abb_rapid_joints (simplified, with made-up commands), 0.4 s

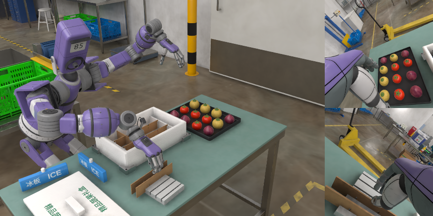R joints 136 40 -106 87 56 -63 73, 691 -208 92, 13 -4 -99, 96 -24 13, 14, tips 15 32 124, 21 61 125, 4 61 125, -12 61 122. L joints 136 76 -58 101 86 -98 23, 480 392 302, 0 0 -100, -100 0 0, 96, tips 15 12 123, 21 -106 124, 4 -106 125, -13 -107 122. Torso joints 299. Base. Camera 1219 -1127 905, -42 79 -46, 89 45 -4
T_ROB_R: MoveAbsJ [135.9,40.3,-106.0,87.4,56.2,-63.0,73.0], v10, fine, tool0;
T_ROB_R: g_MoveTo 13.8;
T_ROB_R: Set_thumb [14.7,32.2,124.5];
T_ROB_R: Set_index [20.9,60.9,125.3];
T_ROB_R: Set_middle [3.6,61.0,124.8];
T_ROB_R: Set_ring [-12.5,61.5,121.8];
T_ROB_L: MoveAbsJ [136.1,76.2,-57.6,100.9,85.6,-98.5,22.6], v10, fine, tool0;
T_ROB_L: g_MoveTo 96.0;
T_ROB_L: Set_thumb [15.0,12.0,123.1];
T_ROB_L: Set_index [21.1,-105.7,124.2];
T_ROB_L: Set_middle [4.0,-106.2,125.3];
T_ROB_L: Set_ring [-12.5,-106.9,121.5];
Set_torso [298.8];
Set_base [0.0,0.0,0.0];

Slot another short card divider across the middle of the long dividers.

T_ROB_R: MoveAbsJ [135.0,40.0,-106.2,87.6,54.4,-63.2,75.2], v10, fine, tool0;
T_ROB_R: g_MoveTo 13.7;
T_ROB_R: Set_thumb [14.9,31.5,124.0];
T_ROB_R: Set_index [21.0,60.8,125.3];
T_ROB_R: Set_middle [3.6,61.1,124.8];
T_ROB_R: Set_ring [-12.5,61.2,121.3];
